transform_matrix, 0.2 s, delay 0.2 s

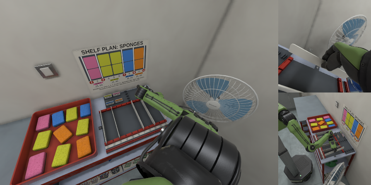R 343 -538 87, 1 -20 -98, -51 -84 17, 0, tips 15 41 124, 23 54 125, 6 56 124, -11 43 56. Base. Head -49 46. Camera 102 -61 716, 46 -52 -72, -75 -66 0
matrix: 0.860 -0.510 0.006 0.343 -0.499 -0.844 -0.198 -0.538 0.106 0.167 -0.980 0.087; gripper: 0.000; thumb: 0.015 0.041 0.124; index: 0.023 0.054 0.125; middle: 0.006 0.056 0.124; ring: -0.011 0.043 0.056
base: 0.000 0.000 0.000
head: -0.851 0.798

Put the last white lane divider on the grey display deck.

matrix: 0.847 -0.527 -0.068 0.344 -0.531 -0.838 -0.124 -0.538 0.009 0.141 -0.990 0.062; thumb: 0.017 0.054 0.119; index: 0.022 0.048 0.123; middle: 0.005 0.052 0.123
head: -0.850 0.798
